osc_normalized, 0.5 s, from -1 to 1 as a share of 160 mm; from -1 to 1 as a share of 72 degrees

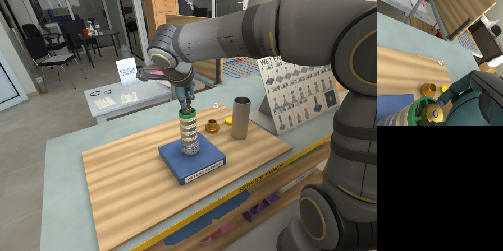R 459 68 997, -2 1 -100, 66 -75 -2, 10, tips 11 25 104, 14 57 105, 5 38 53. Base. Camera 7 295 1273, 74 -37 -56, -49 -87 -7

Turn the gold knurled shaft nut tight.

[0.003, 0.003, -0.002, -0.002, 0.002, -0.307, 1.00, 0.007, 0.000, -0.002, 0.000, 0.000, 0.000, 0.000, 0.000, 0.000, 0.000, 0.000, 0.000]
